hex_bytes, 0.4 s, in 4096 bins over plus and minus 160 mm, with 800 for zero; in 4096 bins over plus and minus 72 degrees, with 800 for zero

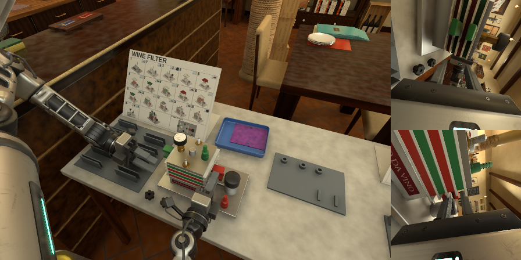R 51 564 372, 41 0 91, 1 -100 0, 21. L -143 554 417, 88 29 -38, 28 -96 -8, 42. Base. Camera 662, -1 70 72, 100 1 0

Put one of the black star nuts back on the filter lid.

7D27FA6CE800800800CE265270AB75A2079779C9EB800800800
